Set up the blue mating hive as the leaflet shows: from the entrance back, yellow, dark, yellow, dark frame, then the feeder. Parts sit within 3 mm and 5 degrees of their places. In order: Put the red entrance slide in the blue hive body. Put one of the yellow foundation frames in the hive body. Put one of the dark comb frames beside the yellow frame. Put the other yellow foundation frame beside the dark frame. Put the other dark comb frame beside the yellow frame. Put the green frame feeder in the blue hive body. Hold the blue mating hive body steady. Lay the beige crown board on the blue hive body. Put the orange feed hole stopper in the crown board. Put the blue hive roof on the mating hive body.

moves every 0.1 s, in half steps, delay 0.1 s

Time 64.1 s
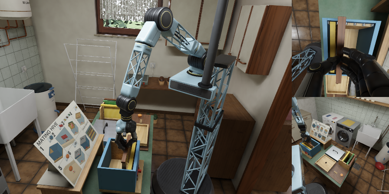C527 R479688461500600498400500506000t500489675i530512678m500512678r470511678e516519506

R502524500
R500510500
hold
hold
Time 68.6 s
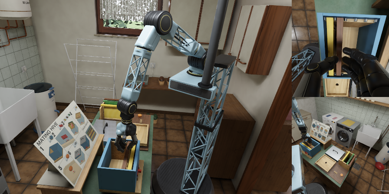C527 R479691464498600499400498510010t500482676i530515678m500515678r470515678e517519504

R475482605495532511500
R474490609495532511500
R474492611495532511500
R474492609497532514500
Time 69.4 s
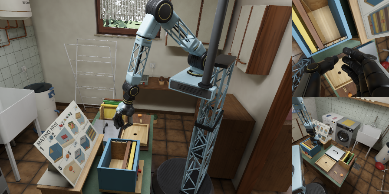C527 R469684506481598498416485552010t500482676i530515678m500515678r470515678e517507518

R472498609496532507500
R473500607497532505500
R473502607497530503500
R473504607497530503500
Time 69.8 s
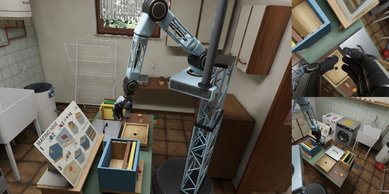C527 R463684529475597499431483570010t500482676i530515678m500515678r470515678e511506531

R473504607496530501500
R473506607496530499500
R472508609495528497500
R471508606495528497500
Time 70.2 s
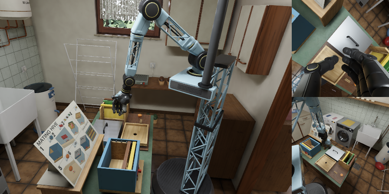C527 R457685551475597502447484584010t500482676i530515678m500515678r470515678e504506547

R471510606495528495500
R471510606495528493500
R469512606493526492500
R469512606493526492500
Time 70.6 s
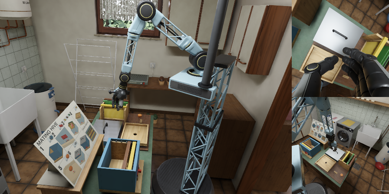C527 R451687573479598503465489593010t500482676i530515678m500515678r470515678e499509567

R470512608493528492500
R471512606493528492500e494524595
R471512606493526492500e496528593
R471514606493526492500e496532585
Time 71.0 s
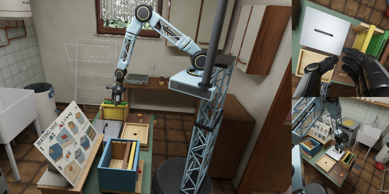C527 R445690595485599502483495598010t500482676i530515678m500515678r470515678e497514587

R470516602496526491500e492538572
R470524590496524491500e487546559
R471536565496516489500
R475544542498510489500
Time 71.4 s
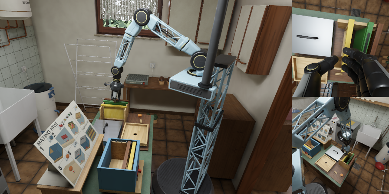C527 R440693616492600500501500600010t500482676i530515678m500515678r470515678e496522602

R482538519500504492500
R489526506501502494500
R495512503
R498506502
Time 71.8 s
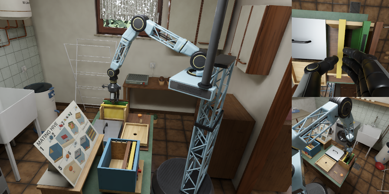C527 R436701622499600499506501600010t500482676i530515678m500515678r470515678e491531604

R498500500500500500500
hold
hold
hold
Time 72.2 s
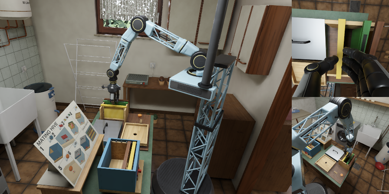C527 R435701622500600500506500600010t500482676i530515678m500515678r470515678e490532604

hold
R500502500
R500504500
R500506500
R500508500
R502508500
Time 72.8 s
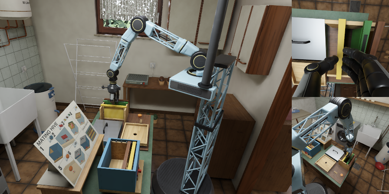C527 R435702622500600500506500600010t500482676i530515678m500515678r470515678e490533604

R502508500
R502508500
R500508500
R500508500
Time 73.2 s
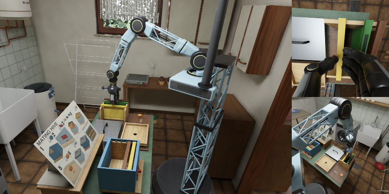C527 R436704622500600500506500600010t500482676i530515678m500515678r470515678e490534604

R500508500
R500508500
R500508500
R500508500
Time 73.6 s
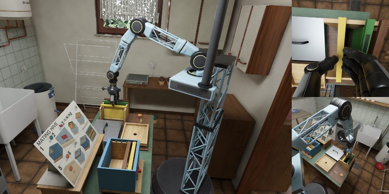C527 R435706622500600500506500600010t500482676i530515678m500515678r470515678e489536604

R500508500
R500508500
R500508500
R500508500
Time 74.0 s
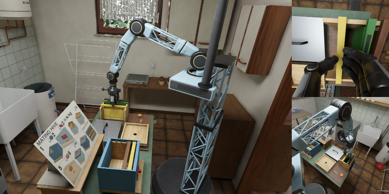C527 R435707622500600500506500600010t500482676i530515678m500515678r470515678e489537604

R500498500
Rr500501500
hold
hold
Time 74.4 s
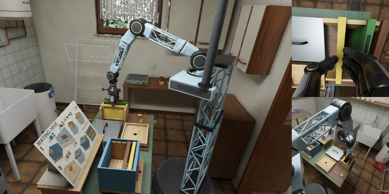C527 R435707622500600500506500600010t500482676i530515678m500515678r470515678e489537604

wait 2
Rt500503500i500497500m500496500r500497500
R502500500t500505500i500496500m500495500r500495500
Ri500496500m500499500
Rt500505500i500495500r500495500
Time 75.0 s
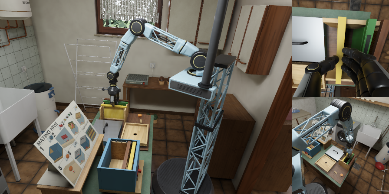C527 R435707622500600500506500600005t500485676i530513678m500513679r470513678e489537604

Rt500505500i500496500r500495500
Rt500501500i500500499m500499500r500499500
R500504498t500506497i500497498m500495498r500497498
Rt500514493i500493497m500491497r500493497
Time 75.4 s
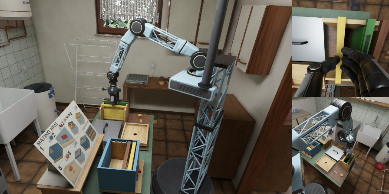C527 R435707622500600500506500600002t500488676i530511678m500513678r470511679e489537604

Rt500519490i500489496m500489496r500489495
Rm500490496
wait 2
R500490498
R500472498
R500442500
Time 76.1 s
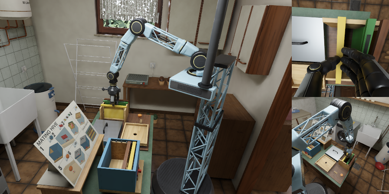C527 R435707622500600500506500600000t500488676i530511678m500511678r470511678e489537604

R502416502
R500396502
R500388500
R500384500
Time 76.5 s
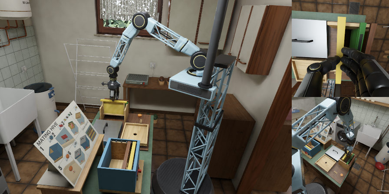C527 R436691622499600500506500600000t500488676i530511678m500511678r470511678e494524602

R502382500
R504384493498498500500
R507390479498494500500
R519414451500486498500e549434474
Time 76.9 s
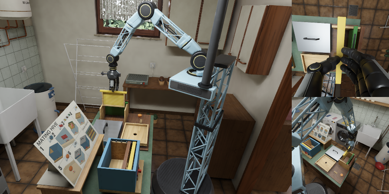C527 R436667621499600499505501600000t500488676i530511678m500511678r470511678e504507598

R528440420500476498500e541444464
R537470397500470498500
R538488392500468500500
R540498390500468500500
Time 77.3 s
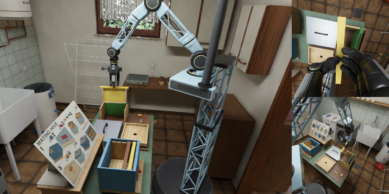C527 R441654607499600500491500600000t500488676i530511678m500511678r470511678e513495591

R540498390498468498500
R538498392498468498500
R538500390498470500500
R538498390500468500500
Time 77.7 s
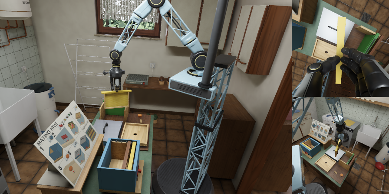C527 R449654584499600499468500595000t500488676i530511678m500511678r470511678e516491581

R538496390500468500500
R536498389500468500500
R533500388498468500500
R531498388498468498500
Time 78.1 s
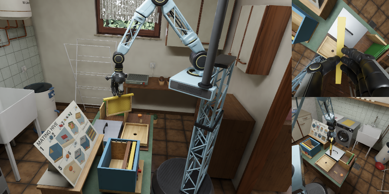C527 R456654561499600500448500585000t500488676i530511678m500511678r470511678e519488570

R531498388500468498500
R527498387500468500500e507500450
R525498387500468500500e504504454
R520498388498468500500
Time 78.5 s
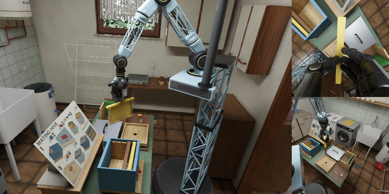C527 R462653537500600500429500571000t500488676i530511678m500511678r470511678e521487560

R519498385498468500500
R517500385498468502500
R515500385500468502500
R515500385500470500500
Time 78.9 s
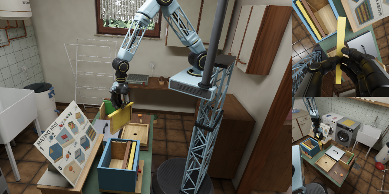C527 R466653514500600499415500553000t500488676i530511678m500511678r470511678e521489549

R513498384500470500500
R511498386500468500500
R511498386498468502500
R512500388498468502500
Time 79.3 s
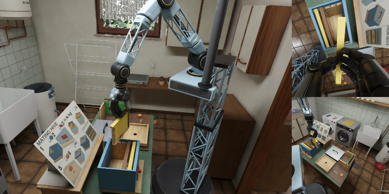C527 R468653490500600500405500533000t500488676i530511678m500511678r470511678e520493538

R511500394498470502500
R510504408500476500500
R506508428500482500500
R505516458500488500500
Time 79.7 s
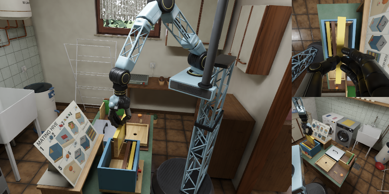C527 R470653468500600499401500512000t500488676i530511678m500511678r470511678e519498528

R502520482e488518491
R502514498
R500504502498500502500
hold
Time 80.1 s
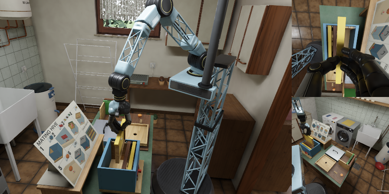C527 R470657462500600500400500507000t500488676i530511678m500511678r470511678e517503524

hold
hold
hold
hold
